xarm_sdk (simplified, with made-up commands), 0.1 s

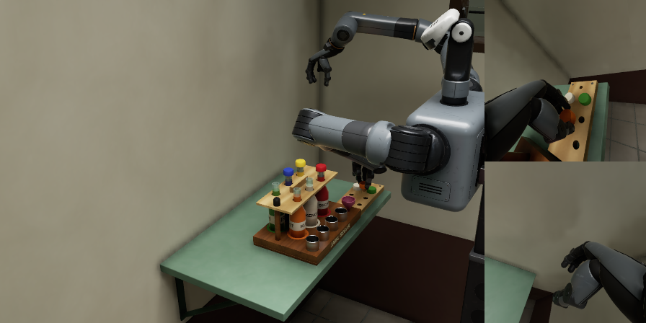R 629 -346 404, 0 0 -100, 97 -23 0, 50, tips 16 13 124, 27 80 125, 6 80 124, -13 40 66. L 382 -237 89, 1 0 -100, -71 70 -1, 25, tips 16 -27 123, 25 -68 124, 6 -69 124, -14 -42 57. Base. Camera -300 1356 960, 56 -72 -41, -81 -59 -5
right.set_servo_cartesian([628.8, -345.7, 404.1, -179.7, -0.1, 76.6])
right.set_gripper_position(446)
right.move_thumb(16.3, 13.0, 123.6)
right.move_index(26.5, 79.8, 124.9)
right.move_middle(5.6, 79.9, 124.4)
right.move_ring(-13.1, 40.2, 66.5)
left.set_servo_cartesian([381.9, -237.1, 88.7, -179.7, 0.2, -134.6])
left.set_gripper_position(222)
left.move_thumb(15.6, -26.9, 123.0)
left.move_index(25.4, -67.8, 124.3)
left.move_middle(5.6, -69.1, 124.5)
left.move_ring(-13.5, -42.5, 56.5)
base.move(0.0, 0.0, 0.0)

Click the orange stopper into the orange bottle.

right.set_servo_cartesian([628.7, -345.2, 404.3, -179.8, 0.0, 76.5])
right.set_gripper_position(445)
right.move_thumb(16.4, 12.9, 123.6)
right.move_index(27.0, 79.9, 124.9)
right.move_middle(5.6, 79.4, 124.4)
right.move_ring(-13.1, 40.2, 66.6)
left.set_servo_cartesian([385.6, -211.2, 126.2, -179.7, 0.2, -138.9])
left.set_gripper_position(93)
left.move_thumb(24.6, -74.5, 96.4)
left.move_index(23.4, -42.6, 114.3)
left.move_middle(5.6, -42.2, 111.5)
left.move_ring(-13.4, -42.5, 56.4)
